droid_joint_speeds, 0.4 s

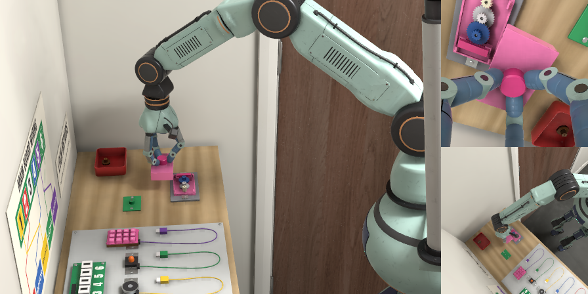R joints 2 43 76 0 53 -18, 583 -26 79, 0 -1 -100, 96 28 0, 19, tips 0 -21 146, 15 10 145, -12 7 145. Torso joints 259. Base. Camera -68 1396 1050, 28 -81 -52, -95 -32 -1

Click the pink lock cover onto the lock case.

[0.01, -0.25, 0.60, 0.00, -0.35, -0.01, 0.97, 0.000, 0.005, -0.005, -0.006, -0.004, -0.005, 0.005, -0.004, -0.005, 0.000, 0.000, 0.000, 0.000]
